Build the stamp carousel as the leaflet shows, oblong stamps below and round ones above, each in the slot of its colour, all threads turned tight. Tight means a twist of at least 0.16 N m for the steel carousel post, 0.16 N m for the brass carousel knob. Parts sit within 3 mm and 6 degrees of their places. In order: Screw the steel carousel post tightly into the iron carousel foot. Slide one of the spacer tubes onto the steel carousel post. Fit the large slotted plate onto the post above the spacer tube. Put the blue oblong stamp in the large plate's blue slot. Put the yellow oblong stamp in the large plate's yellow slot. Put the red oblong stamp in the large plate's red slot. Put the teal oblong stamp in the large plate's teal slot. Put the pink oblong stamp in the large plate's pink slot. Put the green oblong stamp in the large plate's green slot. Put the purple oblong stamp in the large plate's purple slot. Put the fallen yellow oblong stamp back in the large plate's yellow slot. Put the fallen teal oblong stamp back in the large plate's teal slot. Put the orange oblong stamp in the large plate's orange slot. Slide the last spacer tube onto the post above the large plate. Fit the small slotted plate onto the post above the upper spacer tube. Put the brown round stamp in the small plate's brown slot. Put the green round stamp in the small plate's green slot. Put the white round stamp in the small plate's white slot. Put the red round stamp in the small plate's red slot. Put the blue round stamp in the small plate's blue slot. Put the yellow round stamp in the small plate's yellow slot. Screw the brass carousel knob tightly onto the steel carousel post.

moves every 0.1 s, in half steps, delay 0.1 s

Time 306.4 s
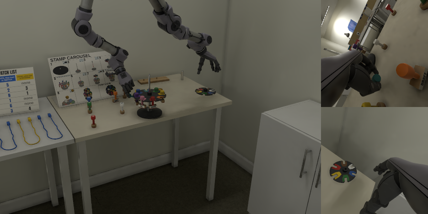C524 R572650734500600500587500549096t515488623i526605624m505606625r484606622l460602603e512566658 L456684720537593497474514596009t515470624i522436625m505455564r488458558l472461552e395582711

L518486498477474517500
L516486499479476518500
L518486498479476518500
L519486497479474518500
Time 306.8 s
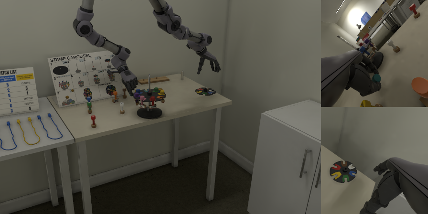C524 R572650734500600500587500549096t515488623i526605624m505606625r484606622l460602603e512566658 L459681719525596487455524586009t515470624i522436625m505455564r488458558l472461552e396582712

L518486498479474518500
L519486500476474518500
L517488501476476518500
L516488499479476518500
